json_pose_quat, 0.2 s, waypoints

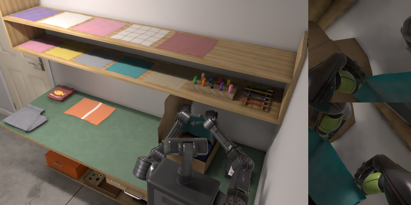R 684 119 274, 51 1 -86, 79 39 47, 0, tips 17 47 121, 22 58 125, 4 57 124, -13 54 121, -28 56 109. L 679 267 279, 51 9 -85, -78 -37 -51, 0, tips 15 -43 122, 22 -56 126, 3 -54 125, -12 -50 122, -27 -52 110. Base. Camera -668 -260 1384, 70 42 -58, 52 -86 0
{"right": {"position": [0.684, 0.119, 0.274], "rotation": [0.216, 0.533, 0.804, 0.152], "gripper": 0.000, "thumb": [0.017, 0.047, 0.121], "index": [0.022, 0.058, 0.125], "middle": [0.004, 0.057, 0.124], "ring": [-0.013, 0.054, 0.121], "little": [-0.028, 0.056, 0.109]}, "left": {"position": [0.679, 0.267, 0.279], "rotation": [0.188, -0.803, 0.530, -0.196], "gripper": 0.000, "thumb": [0.015, -0.043, 0.122], "index": [0.022, -0.056, 0.126], "middle": [0.003, -0.054, 0.125], "ring": [-0.012, -0.050, 0.122], "little": [-0.027, -0.052, 0.110]}, "base": [0.000, 0.000, 0.000]}

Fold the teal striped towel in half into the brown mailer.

{"right": {"position": [0.697, 0.120, 0.257], "rotation": [0.212, 0.534, 0.805, 0.151], "thumb": [0.017, 0.058, 0.116], "index": [0.021, 0.048, 0.121], "middle": [0.004, 0.055, 0.123]}, "left": {"position": [0.692, 0.268, 0.262], "rotation": [0.189, -0.803, 0.531, -0.193], "thumb": [0.017, -0.057, 0.116], "index": [0.021, -0.044, 0.121], "middle": [0.004, -0.051, 0.123]}}
